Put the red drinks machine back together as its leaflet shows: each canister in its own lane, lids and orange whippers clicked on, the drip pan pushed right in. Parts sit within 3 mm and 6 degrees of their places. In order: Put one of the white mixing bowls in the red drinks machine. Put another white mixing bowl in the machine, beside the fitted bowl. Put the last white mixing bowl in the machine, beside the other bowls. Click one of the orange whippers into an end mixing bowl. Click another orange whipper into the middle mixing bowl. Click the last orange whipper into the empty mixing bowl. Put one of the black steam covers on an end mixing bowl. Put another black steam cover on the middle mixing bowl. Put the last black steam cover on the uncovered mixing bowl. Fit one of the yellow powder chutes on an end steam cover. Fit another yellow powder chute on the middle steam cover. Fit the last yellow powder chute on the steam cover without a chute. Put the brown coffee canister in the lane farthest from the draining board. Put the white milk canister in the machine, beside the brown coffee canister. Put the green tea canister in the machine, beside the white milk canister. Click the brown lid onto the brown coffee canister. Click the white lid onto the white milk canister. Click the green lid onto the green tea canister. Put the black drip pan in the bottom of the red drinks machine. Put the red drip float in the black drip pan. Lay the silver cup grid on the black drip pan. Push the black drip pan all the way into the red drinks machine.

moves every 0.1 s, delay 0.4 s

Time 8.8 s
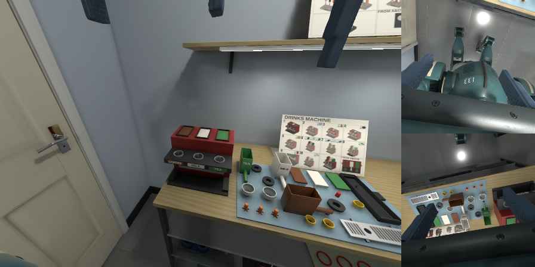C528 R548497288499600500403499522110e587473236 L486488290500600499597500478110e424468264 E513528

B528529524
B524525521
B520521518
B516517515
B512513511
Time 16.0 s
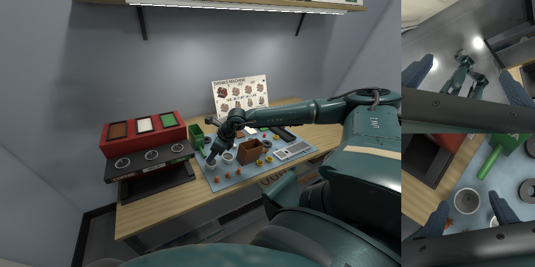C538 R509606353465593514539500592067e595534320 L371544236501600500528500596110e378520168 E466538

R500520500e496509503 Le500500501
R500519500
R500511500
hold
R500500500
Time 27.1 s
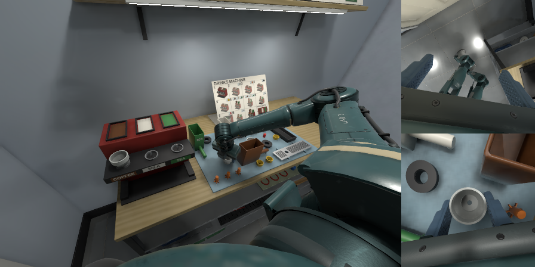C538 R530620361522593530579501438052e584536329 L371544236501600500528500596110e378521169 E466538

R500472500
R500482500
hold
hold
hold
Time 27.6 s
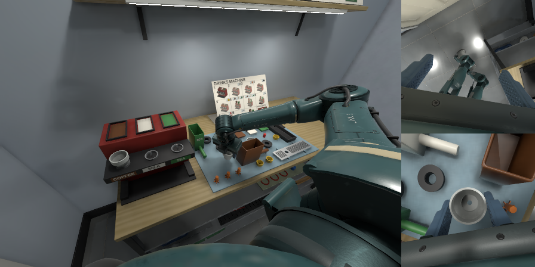C538 R530609360522593531579501439052e587534326 L371544236501600500528500596110e378521169 E466538

hold
hold
R488486489500494500500
R475471478500489500500
R469463473500486500500
R470464474499486500500e487484507
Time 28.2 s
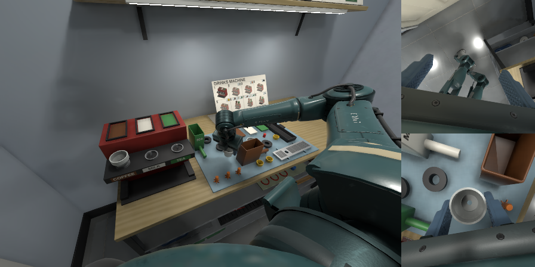C538 R530607360522593531579501439052e587534326 L371544236501600500528500596110e378521168 E466538

R469466475499486500500e482482509
R467466475500485500500e479482510
R465468475500485500500e475480510
R462469477500484500500
R459472480499483500500
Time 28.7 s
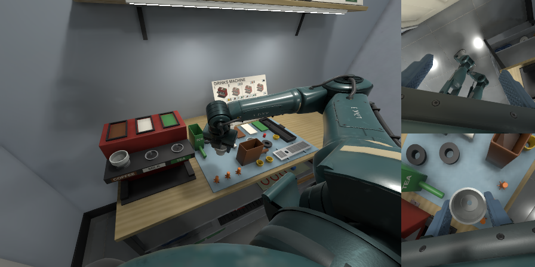C538 R515590348514593535591501459052e582528329 L371544236501600500528500596110e378521168 E466538

R456474482499483500500
R453480486499482501500
R451484490500482501500
R449490495500482501500e460489504
R447496499500482501500e461493503
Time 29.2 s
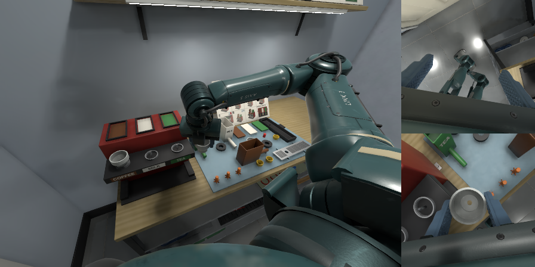C538 R495574336504593537599501488052e565517335 L371544236501600500528500596110e378521169 E466538

R445499502500481500500e460497502
R447502503500482500500
R456507503500485501500
R468513502500489501500
R483510502500494501500
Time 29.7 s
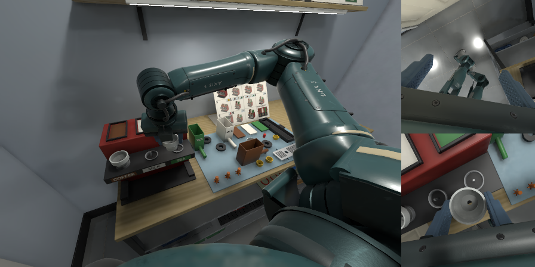C538 R468570333491593536598501521052e543513337 L371544236501600500528500596110e378521168 E466538

L500500500
R500501500
hold
hold
R500503501
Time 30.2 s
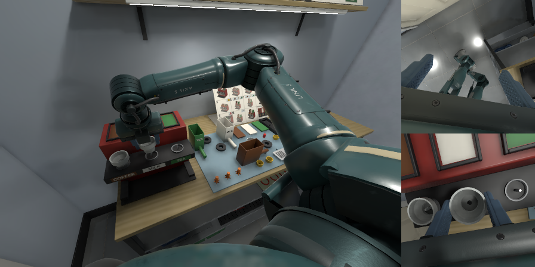C538 R453573334485593534593502538052e533515337 L371545236501600500528500596110e378521168 E466538

R501505501501500500500
R500508501
R500511501
R500512500
R500511500
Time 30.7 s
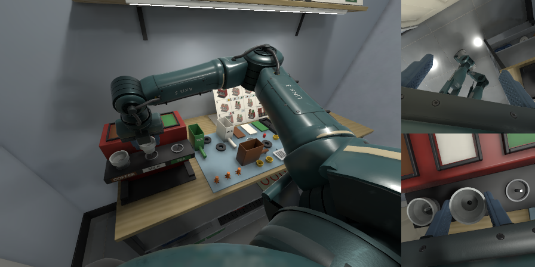C538 R453575334485593534593502538052e533516337 L371545236501600500528500596110e378521168 E466538

R500511500
R500511500
R500507500
hold
hold
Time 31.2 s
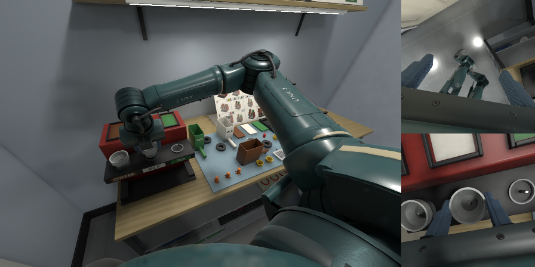C538 R453580334484593535593502537052e532519338 L371545236501600500528500596110e378521168 E466538

R500501500500500500512
hold
hold
hold
R499490500
R499474500
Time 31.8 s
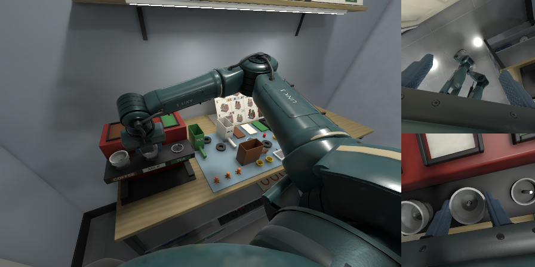C538 R453582334485592535593501537057e532520338 L371545236501600500528500596110e378521168 E466538

R505464503500498500500e511481496
R514465507499494499500
R527475513499490498503
R539488519499485498500
R546498522499481497500
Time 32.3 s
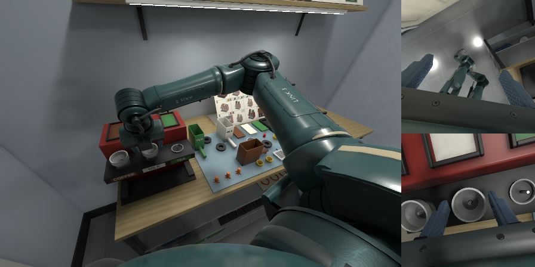C538 R453575334484592535593502538064e534515337 L371545236501600500528500596110e378521168 E466538

R549501523498480497500
R550502523498480497500
R549502523499480497500
R549503523499480496500
R548504522499480496500e543513481
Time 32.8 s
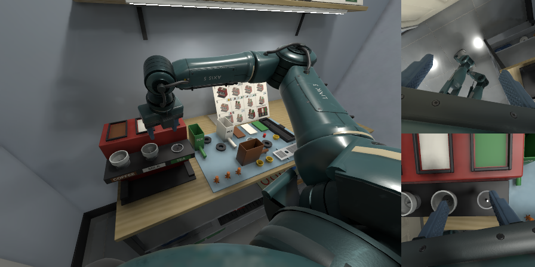C538 R471567343480594529580499560067e560518336 L371544236501600500528500596110e378521168 E466538

R549507523499480497500e537513480
R549509523499480497500e533513480
R549512522499480496500
R550514523499480496500
R550516523499480497500
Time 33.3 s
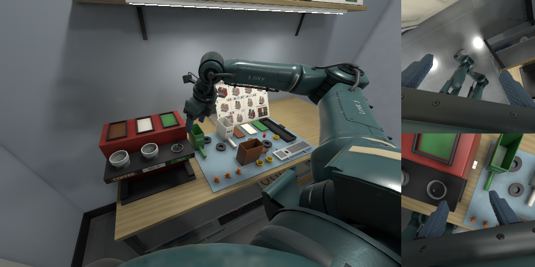C538 R497568355476595519553497585067e585526327 L371544236501600500528500596110e378521168 E466538

R550518523499480497500
R549520522499480497500
R548522522499480497500
R548523522499481497500
R548524522499481497500
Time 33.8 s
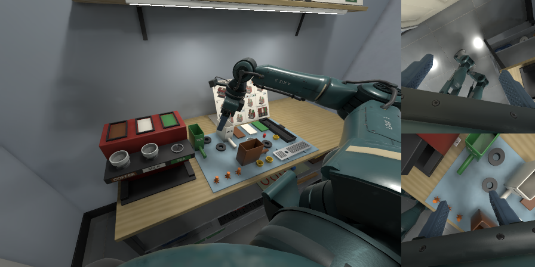C538 R524575367476597508520497598067e597533318 L371545236501600500528500596110e378521168 E466538

R548524522499481497500
R547524521499481497500
R540526518500483497500
R530530514500488497500
R518531509500493498500
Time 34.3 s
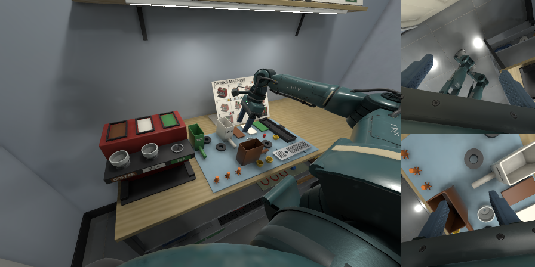C538 R549587379479598498485498599067e599536316 L371545236501600500528500596110e378521168 E466538

R507530504500496499500
R502523501
R500511500
hold
hold
